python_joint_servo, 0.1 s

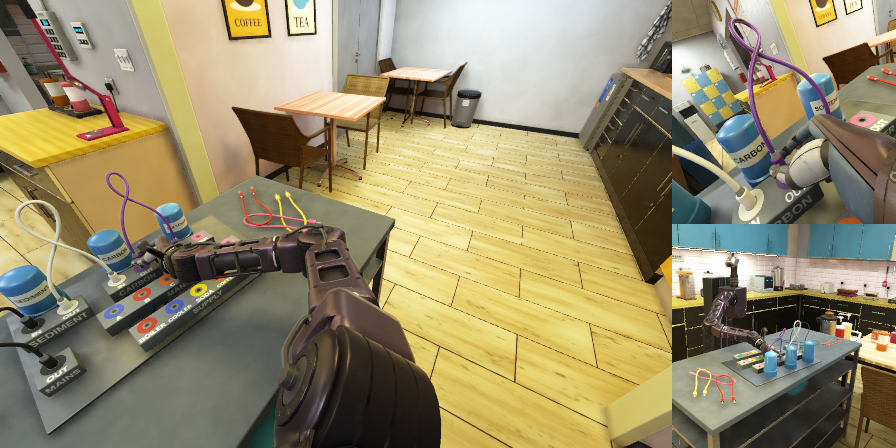R joints 31 65 -41 89 1 -36 150, 610 -432 66, 86 30 -41, 34 -94 1, 1, tips 14 30 104, 14 50 105, 6 38 53, -9 36 47, -18 35 43. Torso joints 632. Base. Head -78 37. Camera 68 -88 507, 16 -78 -60, -98 -20 0
arm.servo_j([0.547, 1.140, -0.714, 1.551, 0.020, -0.626, 2.621])
arm.gripper.move(0.001)
arm.move_thumb(0.014, 0.030, 0.104)
arm.move_index(0.014, 0.050, 0.105)
arm.move_middle(0.006, 0.038, 0.053)
arm.move_ring(-0.009, 0.036, 0.047)
arm.move_little(-0.018, 0.035, 0.043)
torso.move(0.632)
base.move(0.000, 0.000, 0.000)
head.move(-1.365, 0.647)

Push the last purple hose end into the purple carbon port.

arm.servo_j([0.641, 1.160, -0.795, 1.558, 0.176, -0.695, 2.462])
arm.gripper.move(0.000)
arm.move_thumb(0.017, 0.057, 0.091)
arm.move_index(0.018, 0.024, 0.092)
